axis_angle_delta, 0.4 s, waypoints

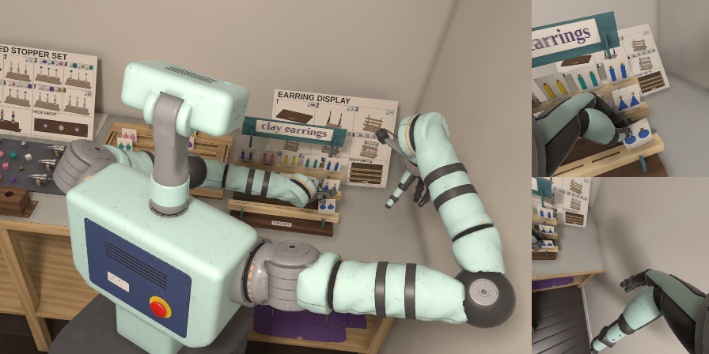R 358 -351 422, -23 13 -96, 84 -48 -26, 81, tips 13 -10 103, 18 89 104, 3 90 105. L 591 -121 115, 35 -43 -83, -83 -55 -7, 0, tips 13 -33 105, 18 -42 106, 3 -44 105. Base. Camera -461 -389 1089, 69 30 -65, 49 -87 11

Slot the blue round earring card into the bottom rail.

right position: 0.0 -0.1 0.0
left position: 0.4 -0.7 -0.6; rotation: 0.57 0.47 0.68 8.6; thumb: 0.3 -1.2 -0.4; index: -0.1 0.6 -0.2; middle: 0.0 0.3 -0.2
base: 0.0 0.0 0.0
